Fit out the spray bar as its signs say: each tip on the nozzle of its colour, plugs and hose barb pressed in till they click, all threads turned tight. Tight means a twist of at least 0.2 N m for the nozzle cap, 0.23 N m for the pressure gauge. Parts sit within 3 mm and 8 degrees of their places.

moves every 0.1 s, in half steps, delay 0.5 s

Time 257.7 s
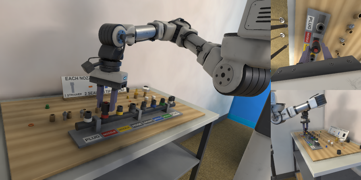C516 R482554375500600500408500538037e544479439

R500502500500380500500
R499502502500380500500
R499500502500380500500
R500500500500380500500
R500500500500380500500
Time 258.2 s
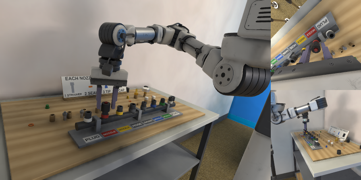C516 R482554375500600500413500451037e543487441

R500500500502378501500
R501500498500378500500
R500500500500380500500e495532502
R500500500500380500500
R500500500500380500500
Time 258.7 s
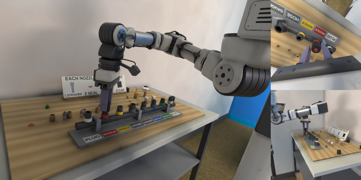C516 R482554375500600500506500400037e542495442

R500500500500380500500
R500500500500380500500
R500500500500380500500
R500500500502380501500
R500500500502380501500
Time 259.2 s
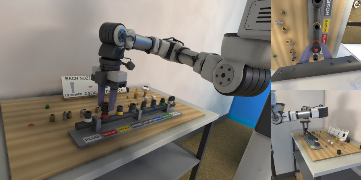C516 R482554375500600500593500463037e541502443

R500500500501378498500e496522500
R500500500501378498500e494510498
R500502500500380500500e503480499
R500500500500380500500
R500500500500380500500
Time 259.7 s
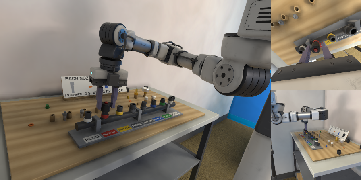C516 R482554375499600500574500567037e541506443

R498500499500388500484
R500500500500430500500
R500500500500474500500
hold
hold
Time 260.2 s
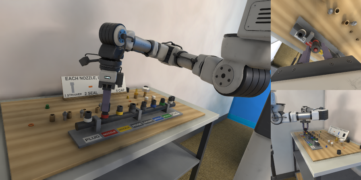C516 R482554375500600500472500596037e540506443

hold
hold
hold
R499500502502550501500
R499500502502600501500
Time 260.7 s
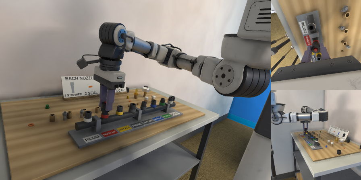C516 R482554375500600499434500575028e540508443

R500500500500618500500
R500500500500620500500
R500500500500620500500
R500500500500620500500e501482498
R500500500500620500500
R500500500500622500500
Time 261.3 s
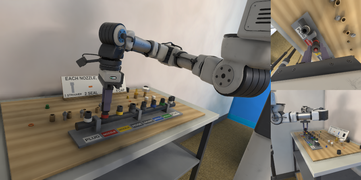C516 R482554375500600500486500599028e541505443

R500500500500622500500
R500500500500620500500e503482499
R500500500500620500500
R500500500500620500500
R500500500500620500500
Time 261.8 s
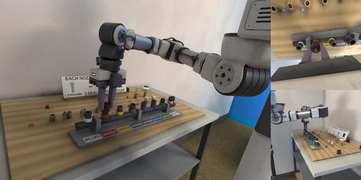C516 R482554375500600500583500555028e541499443

R500500500500620500500
R500500500500620500500
R500502500500622500500
R500502500500622500500e503472493
R500502500500620500500
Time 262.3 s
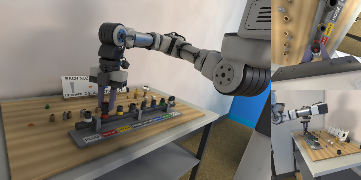C516 R482554375500600500586500449028e542493442

R500502500500620500500
R500502500500620500500e502472490
R500502500502620501500e499504502
R500502500502622501500
R500502500502622501500e498500499
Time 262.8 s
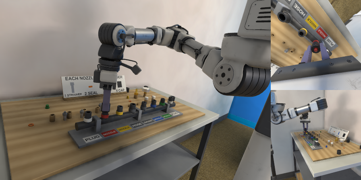C516 R482554375500600500492500400028e543484440

R500502500502620501500e498510504
R500502500502620501500
R500502500502612501510
R500502500502570501500
R500500500502526501500
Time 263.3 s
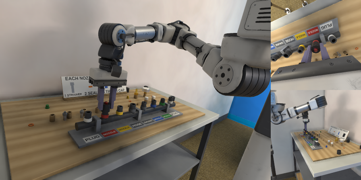C516 R482554375500600500406500465028e544482439

hold
hold
hold
hold
R500500500500450500500e499524508
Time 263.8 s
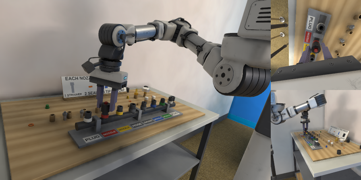C516 R482554375500600500408500539038e544478438

R500500500500400500500
R499502502500382500500
R499500502500380500500
R500500500501380498500
R500500500501380498500
R500500500500380500500
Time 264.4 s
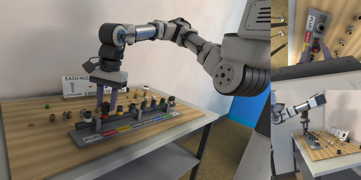C516 R482554375500600500401500515038e544482440

R500500500500378500500e495534507
R500500500500378500500
R500502500500380500500
R500500500500380500500
R501500498500380500500
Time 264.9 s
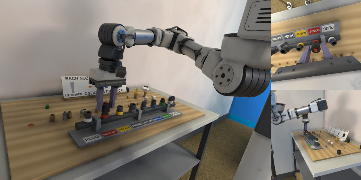C516 R482554375500600500443500418038e543490442

R500500500500380500500
R500500500500380500500
R500500500500380500500e494528500
R500500500500378500500
R500500500500378500500
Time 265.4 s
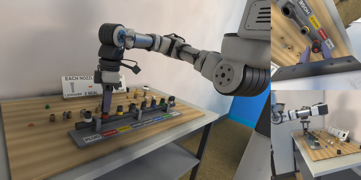C516 R482554375500600500549500413038e542498443

R500500500500380500500
R500500500500380500500
R500500500500380500500
R500500500502380501500
R500500500502380501500e494518498
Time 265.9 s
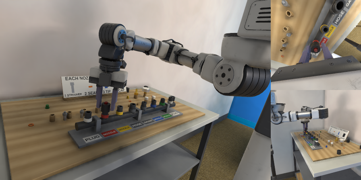C516 R482554375500600500600500507038e541504443

R500500500501380498500e498494499
R500502500501380498500e504476502
R499500502500380500500
R500500500500388500484
R500500500500428500500
